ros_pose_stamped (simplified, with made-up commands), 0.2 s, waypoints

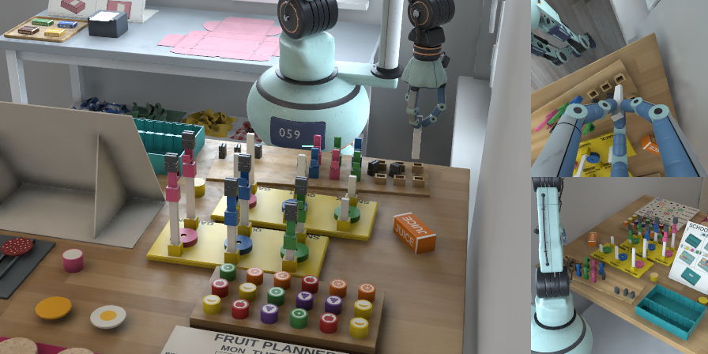R 287 314 139, 0 1 -100, 82 57 0, 7, tips 0 -12 145, 9 5 145, -10 6 146. Base. Camera 1990 338 862, -87 -19 -46, -22 98 1
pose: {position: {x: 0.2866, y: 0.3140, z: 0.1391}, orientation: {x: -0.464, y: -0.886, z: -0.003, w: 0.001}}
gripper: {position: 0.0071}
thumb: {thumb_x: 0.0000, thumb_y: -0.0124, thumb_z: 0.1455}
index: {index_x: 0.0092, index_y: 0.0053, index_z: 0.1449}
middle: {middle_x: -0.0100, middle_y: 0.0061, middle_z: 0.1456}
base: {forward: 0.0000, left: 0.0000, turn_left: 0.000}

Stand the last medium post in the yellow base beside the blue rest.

pose: {position: {x: 0.3561, y: 0.2591, z: 0.1669}, orientation: {x: -0.466, y: -0.885, z: -0.003, w: 0.001}}
gripper: {position: 0.0000}
thumb: {thumb_x: 0.0000, thumb_y: -0.0025, thumb_z: 0.1406}
index: {index_x: -0.0011, index_y: -0.0008, index_z: 0.1384}
middle: {middle_x: 0.0029, middle_y: -0.0020, middle_z: 0.1376}
base: {forward: -0.0004, left: 0.0003, turn_left: 0.000}
